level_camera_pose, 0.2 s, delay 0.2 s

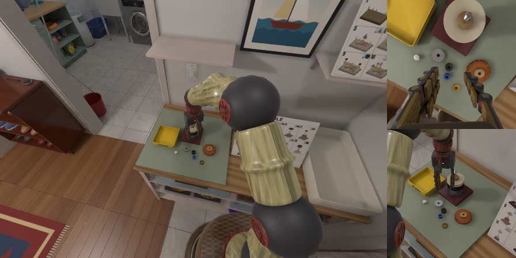R 3 754 535, 0 100 0, 93 0 36, 48. Camera 1769, 0 80 60, 100 0 0
R501689384500600500593500536048

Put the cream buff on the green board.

R499682405500600500593500536048
